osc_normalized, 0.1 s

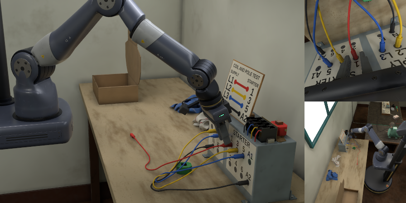R 610 -316 144, 38 0 -93, 2 100 1, 25. Base. Camera 93 -1364 643, 25 91 -32, 97 -26 1

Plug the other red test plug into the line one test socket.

[-0.074, 0.104, 0.046, -0.004, 0.003, 0.035, 0.55, 0.000, 0.000, 0.000]
